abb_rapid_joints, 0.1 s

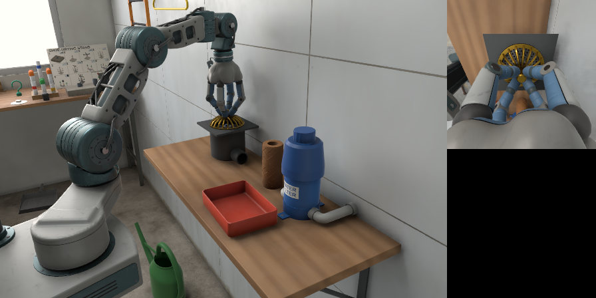R joints -47 40 35 57 4 87 62, 638 175 155, 2 0 -100, 51 -86 1, 13, tips 0 -17 156, 17 0 156, 0 15 157, -15 0 156. Torso joints 528. Base. Camera -103 -670 484, 60 70 -38, 75 -66 -4
MoveAbsJ [-47.5,40.2,34.6,57.0,4.3,87.3,62.2], vmax, fine, tool0;
g_MoveTo 13.1;
Set_thumb [0.0,-17.1,156.2];
Set_index [16.7,0.0,156.3];
Set_middle [0.0,15.0,156.6];
Set_ring [-15.4,0.0,156.4];
Set_torso [527.6];
Set_base [0.0,0.0,0.0];

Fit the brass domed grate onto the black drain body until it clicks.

MoveAbsJ [-47.6,40.2,35.7,58.0,4.6,86.3,62.0], vmax, fine, tool0;
g_MoveTo 0.0;
Set_thumb [0.0,1.5,146.0];
Set_index [-10.6,0.0,139.3];
Set_middle [-2.0,-12.7,138.8];
Set_ring [12.9,-1.0,138.2];
Set_torso [525.6];
